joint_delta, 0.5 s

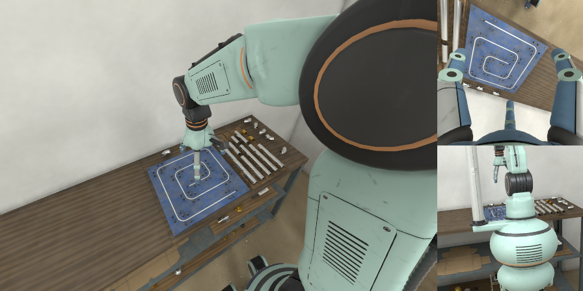R joints -8 4 109 -1 59 -81, 404 56 1085, 0 0 -100, 0 100 0, 142, tips 0 -82 147, 71 41 147, -71 41 147. Torso joints 276. Base. Camera 47 172 1529, 63 -32 -71, -45 -89 0

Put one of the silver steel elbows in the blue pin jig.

R499497502500500500500 B548477548
